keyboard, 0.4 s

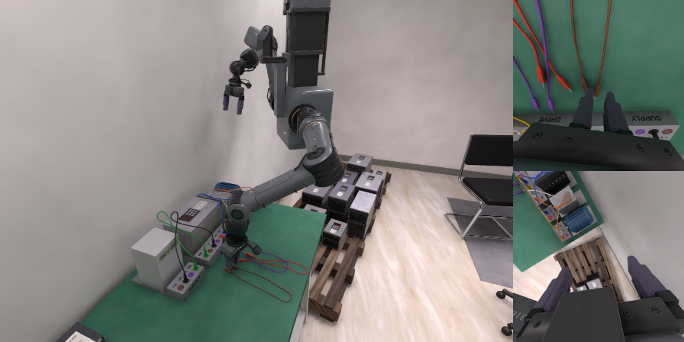R -135 334 1399, -16 98 -8, -74 -7 67, 94. L -111 752 742, -17 98 13, -61 0 -79, 21. Base. Camera 817, -1 45 90, 100 2 0

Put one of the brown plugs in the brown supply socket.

L> d19 f38 s13
